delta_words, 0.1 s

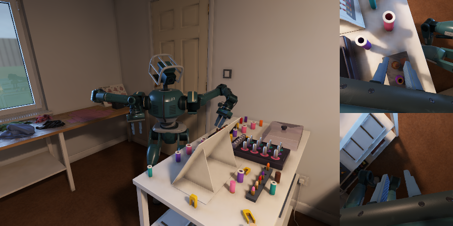R -227 472 1122, 6 98 -20, -96 0 -29, 33. L 324 483 1228, -47 86 -19, -36 1 93, 33. Base. Camera 603, -1 30 96, 100 3 0

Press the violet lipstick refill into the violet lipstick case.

R right 0 L right 18 up 15 near 34 ccw 3 tipleft 1 B500500500
